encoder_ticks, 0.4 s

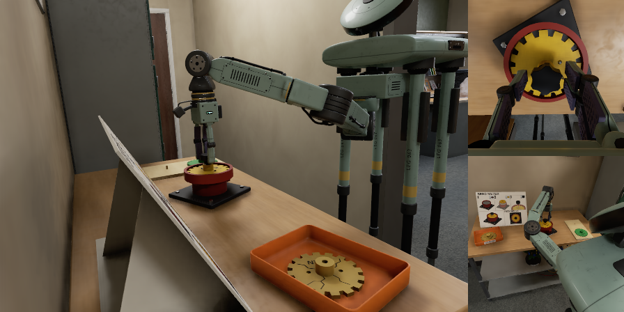R joints -28 105 75 69 -100 -109 146, 811 -81 121, 0 0 -100, -19 -98 0, 53. Torso joints 523. Camera 1252 691 317, -55 -80 -22, -82 58 -5
1727,3245,2902,2836,914,809,3712,53,523

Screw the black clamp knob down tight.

1720,3267,2935,2840,883,834,3124,53,524
